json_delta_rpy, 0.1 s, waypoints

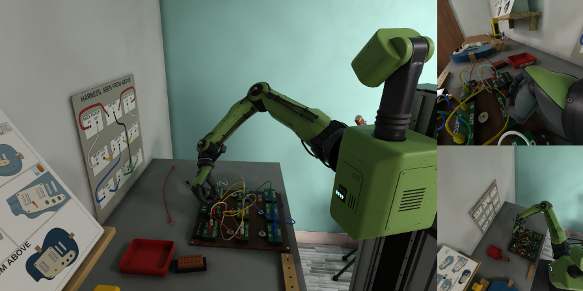R 402 -317 849, -33 53 -78, 83 56 4, 0, tips 17 36 106, 20 54 108, 7 45 62, -10 43 56. Base. Camera 546 500 1412, -19 -91 -38, -98 21 -2

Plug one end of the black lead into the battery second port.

{"arm": {"position": {"x": -8.9, "y": 2.2, "z": -0.6}, "rotation": {"roll": -0.5, "pitch": 0.0, "yaw": 4.3}, "thumb": {"thumb_x": 1.5, "thumb_y": 10.1, "thumb_z": -5.0}, "index": {"index_x": 0.4, "index_y": -10.4, "index_z": -6.7}, "middle": {"middle_x": 0.0, "middle_y": 0.0, "middle_z": -0.1}, "ring": {"ring_x": 0.1, "ring_y": 0.7, "ring_z": -0.5}}}
